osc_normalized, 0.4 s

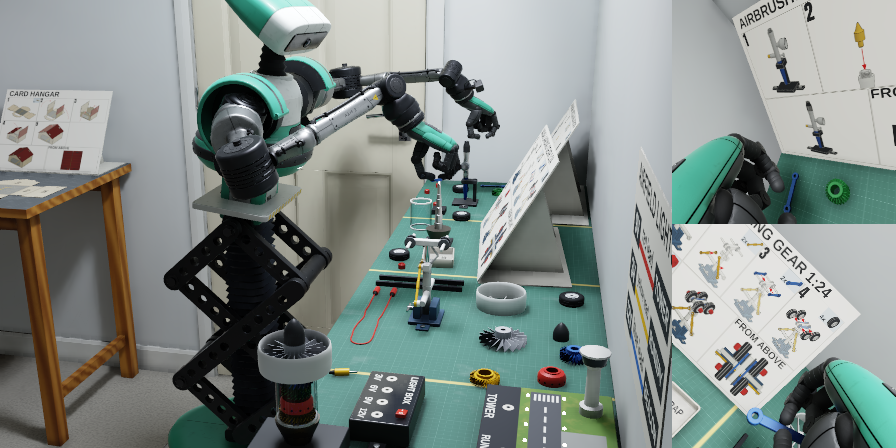R 478 -222 213, -1 1 -100, 97 26 -1, 0, tips 18 36 106, 19 55 108, 6 46 62, -10 42 56, -22 41 51. L 508 490 166, 1 -1 -100, -72 -70 0, 10, tips 17 -29 106, 18 -65 108, 6 -43 74, -10 -40 66, -22 -39 60. Base. Camera 695 -1825 617, -25 92 -29, 97 26 -2

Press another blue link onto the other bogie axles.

[0.000, 0.000, 0.000, 0.000, 0.000, 0.000, 1.00, 0.000, 0.000, 0.000, 0.000, 0.000, 0.000, 0.000, 0.000, 0.000, 0.000, 0.000, 0.000, 0.000, 0.000, 0.000, 0.052, 0.451, -0.308, -0.002, 0.005, 0.443, 0.79, 0.000, 0.000, 0.000, 0.000, 0.000, 0.000, 0.000, 0.000, 0.000, 0.000, 0.000, 0.000, 0.000, 0.000, 0.000, 0.000, 0.000, 0.000]
